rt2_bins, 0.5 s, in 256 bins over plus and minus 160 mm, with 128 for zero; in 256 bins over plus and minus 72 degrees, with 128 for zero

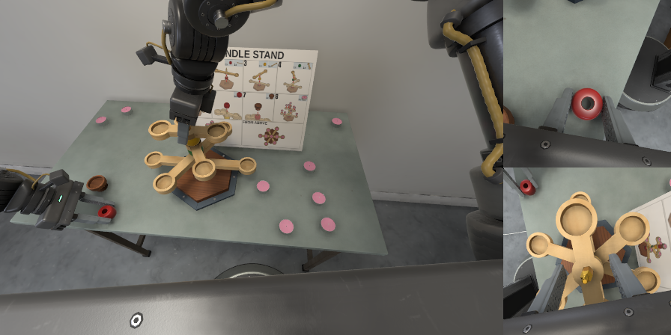R 460 125 950, 4 34 -94, 99 -13 0, 58. L 349 381 758, 7 -57 -82, -99 -12 0, 39. Base. Head -4 55. Camera 122 -4 1269, 57 -4 -82, -6 -100 0

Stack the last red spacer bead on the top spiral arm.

0 130 116 141 128 128 125 120 129 126 145 128 128 128 255 128 128 128 128 128
